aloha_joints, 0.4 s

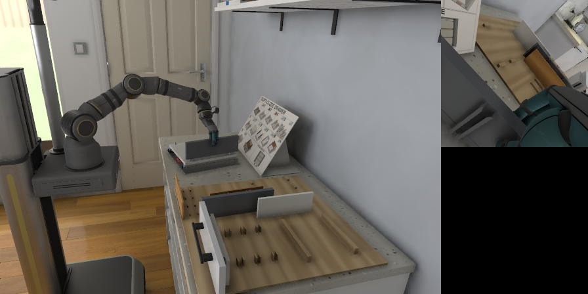R joints -35 57 -32 58 -11 73 98, 594 77 114, 0 1 -100, 20 -98 -1, 11, tips 13 27 104, 18 50 105, 4 51 105. Torso joints 494. Base. Camera 303 -1212 627, 23 90 -37, 97 -24 2
[-0.617, 0.999, -0.553, 1.009, -0.187, 1.274, 1.714, 0.14, 0.013, 0.027, 0.104, 0.018, 0.050, 0.105, 0.004, 0.051, 0.105, 0.494, 0.000, 0.000, 0.000]

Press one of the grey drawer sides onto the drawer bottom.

[-0.613, 1.009, -0.551, 0.988, -0.185, 1.285, 1.714, 0.00, 0.015, 0.043, 0.099, 0.017, 0.040, 0.102, 0.004, 0.044, 0.102, 0.494, 0.000, 0.000, 0.000]
